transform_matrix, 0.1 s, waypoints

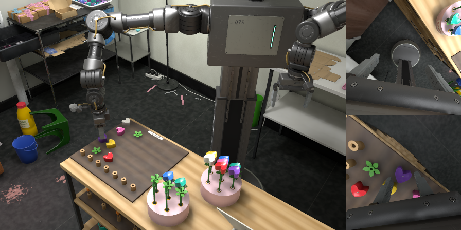R 277 -641 56, 0 0 -100, -96 -28 0, 51. L 365 131 320, 0 0 -100, 0 -100 0, 110. Camera 1430 -232 1043, -80 -6 -60, -7 100 0
right matrix: 0.275 -0.961 -0.005 0.277 -0.961 -0.275 0.001 -0.641 -0.002 0.005 -1.000 0.056; gripper: 0.051
left matrix: 1.000 0.001 0.000 0.365 0.001 -1.000 -0.001 0.131 0.000 0.001 -1.000 0.320; gripper: 0.110

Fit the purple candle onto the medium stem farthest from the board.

right matrix: 0.275 -0.961 -0.005 0.276 -0.961 -0.275 0.000 -0.641 -0.001 0.005 -1.000 0.051
left matrix: 1.000 0.001 0.000 0.365 0.001 -1.000 -0.001 0.131 0.000 0.001 -1.000 0.321
